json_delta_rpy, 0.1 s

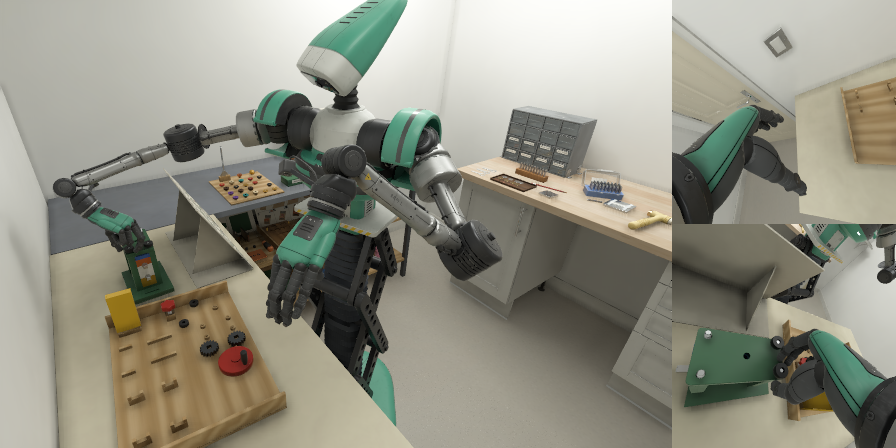R 423 -468 1030, -1 1 -100, -63 77 1, 32, tips 15 23 124, 24 70 125, 6 70 126, -10 40 66, -21 39 60. L 496 227 1234, 0 0 -100, -100 0 0, 96, tips 15 12 123, 21 -106 124, 4 -106 125, -13 -107 122, -28 -104 102. Base. Camera 874 546 1631, -73 -48 -48, -55 83 2

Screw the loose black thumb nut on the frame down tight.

{}
